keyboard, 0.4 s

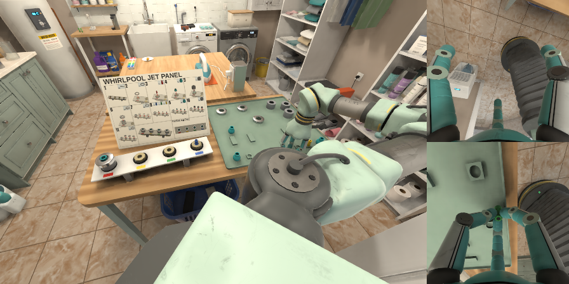R 319 514 472, 0 100 0, -42 0 -91, 7, tips 0 -11 146, 11 6 146, -11 6 146. L -441 296 76, 0 100 0, 51 0 86, 142, tips 0 82 147, 71 -41 147, -71 -41 147. Base. Head -59 45. Camera 558, 0 71 71, 100 0 0

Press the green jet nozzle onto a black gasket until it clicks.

R> a56 r47 s4 x7
